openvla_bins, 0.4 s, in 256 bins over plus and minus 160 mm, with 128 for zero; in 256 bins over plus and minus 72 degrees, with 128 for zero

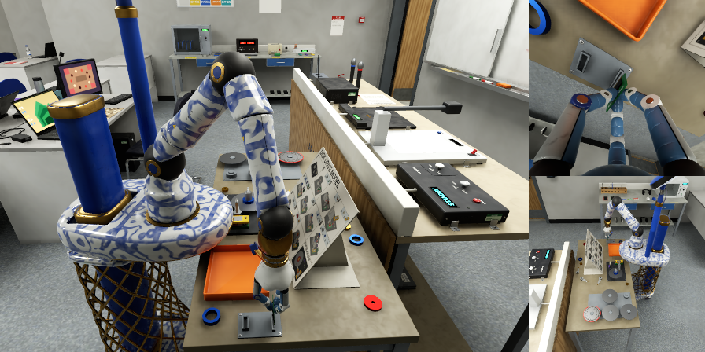R 24 317 768, 0 89 46, 100 -3 4, 0, tips 0 -8 146, 5 4 146, -6 4 146. Base. Camera 1512, 0 -88 -47

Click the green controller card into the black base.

132 87 168 128 128 128 30 128 128 128 128 128 128 128 128 128 128 128 128
